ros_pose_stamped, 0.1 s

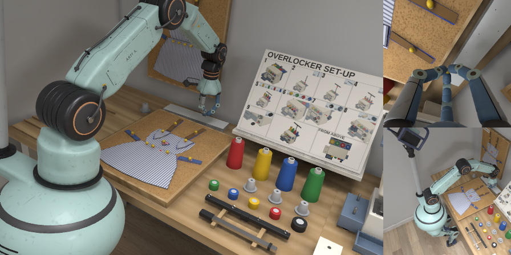R 585 -61 58, 0 1 -100, 100 -3 0, 5, tips 0 -9 146, 10 5 147, -10 5 147. Base. Camera -525 -574 668, 78 40 -49, 50 -86 9
pose: {position: {x: 0.5854, y: -0.0611, z: 0.0583}, orientation: {x: -0.717, y: -0.697, z: -0.003, w: 0.002}}
gripper: {position: 0.0046}
thumb: {thumb_x: 0.0000, thumb_y: -0.0089, thumb_z: 0.1457}
index: {index_x: 0.0099, index_y: 0.0047, index_z: 0.1468}
middle: {middle_x: -0.0097, middle_y: 0.0051, middle_z: 0.1467}
base: {forward: 0.0000, left: 0.0000, turn_left: 0.000}

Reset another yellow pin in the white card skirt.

pose: {position: {x: 0.5353, y: -0.0542, z: 0.0593}, orientation: {x: -0.717, y: -0.697, z: -0.008, w: 0.001}}
gripper: {position: 0.0000}
thumb: {thumb_x: 0.0000, thumb_y: -0.0006, thumb_z: 0.1414}
index: {index_x: -0.0042, index_y: -0.0014, index_z: 0.1394}
middle: {middle_x: 0.0051, middle_y: -0.0003, middle_z: 0.1387}
base: {forward: 0.0001, left: 0.0000, turn_left: 0.000}
